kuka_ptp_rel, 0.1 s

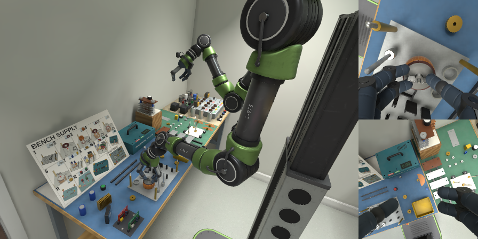R joints 17 12 128 47 -110 110, 532 -269 1244, 37 -4 -93, -27 -96 -6, 52, tips 0 -36 132, 12 34 133, -12 34 133. L joints -23 -5 83 -34 -52 -122, 456 112 861, 0 0 -100, 94 33 0, 21, tips 0 20 144, 12 -21 146, -12 -15 145. Torso joints 828. Base. Camera 67 709 1556, 36 -81 -46, -89 -44 9

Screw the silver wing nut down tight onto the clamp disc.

R: GRIP(52.8)
L: PTP_REL {A1 -0.02, A2 -0.14, A3 0.70, A4 0.23, A5 -0.47, A6 -0.37}
L: GRIP(34.6)
L: SET_thumb({thumb_x 0.0, thumb_y 1.5, thumb_z -0.1})
L: SET_middle({middle_x 0.0, middle_y -1.1, middle_z -0.3})
